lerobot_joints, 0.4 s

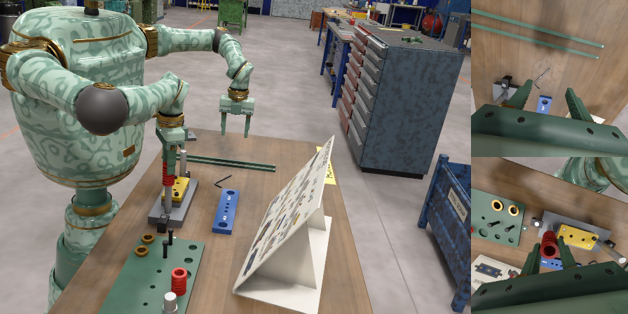R joints 92 28 -98 126 116 -102 86, 320 -76 169, 0 -1 -100, -69 72 -1, 32. L joints 94 62 -100 122 114 -97 14, 382 269 164, 1 -1 -100, 97 25 0, 66. Torso joints 421. Base. Camera 786 -957 663, -28 87 -42, 94 34 9
{"right_j1.pos": 92.5, "right_j2.pos": 27.8, "right_j3.pos": -97.8, "right_j4.pos": 125.6, "right_j5.pos": 116.0, "right_j6.pos": -101.7, "right_j7.pos": 85.8, "right_grip.pos": 29, "left_j1.pos": 94.0, "left_j2.pos": 62.2, "left_j3.pos": -100.2, "left_j4.pos": 122.2, "left_j5.pos": 114.3, "left_j6.pos": -96.9, "left_j7.pos": 14.1, "left_grip.pos": 60, "t1.pos": 420.7, "forward.pos": 0.0, "left.pos": 0.0, "turn_left.pos": 0.0}

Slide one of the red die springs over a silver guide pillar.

{"right_j1.pos": 84.1, "right_j2.pos": 27.5, "right_j3.pos": -101.3, "right_j4.pos": 122.8, "right_j5.pos": 104.5, "right_j6.pos": -98.8, "right_j7.pos": 83.6, "right_grip.pos": 0, "left_j1.pos": 94.0, "left_j2.pos": 62.2, "left_j3.pos": -100.2, "left_j4.pos": 122.2, "left_j5.pos": 114.3, "left_j6.pos": -96.9, "left_j7.pos": 14.1, "left_grip.pos": 60, "t1.pos": 420.6, "forward.pos": 0.0, "left.pos": 0.0, "turn_left.pos": 0.0}
